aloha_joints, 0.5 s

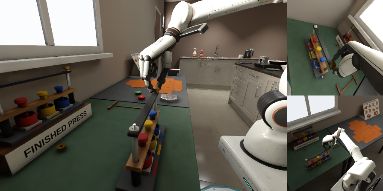R joints 26 -15 116 15 71 -87, 487 -74 192, 0 0 -100, 88 48 0, 7, tips 11 47 176, 30 88 177, 9 63 99, -14 59 88, -31 58 80. Torso joints 411. Base. Camera 509 453 337, 4 -94 -33, -100 -4 0
[0.456, -0.267, 2.030, 0.260, 1.236, -1.513, 0.05, 0.011, 0.047, 0.176, 0.030, 0.088, 0.177, 0.009, 0.063, 0.099, -0.014, 0.059, 0.088, -0.031, 0.058, 0.080, 0.411, 0.000, 0.000, 0.000]

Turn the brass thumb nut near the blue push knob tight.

[0.455, -0.269, 2.032, 0.259, 1.235, -1.511, 0.11, 0.024, 0.040, 0.176, 0.022, 0.095, 0.177, 0.009, 0.063, 0.098, -0.014, 0.059, 0.088, -0.030, 0.058, 0.080, 0.411, 0.000, 0.000, 0.000]
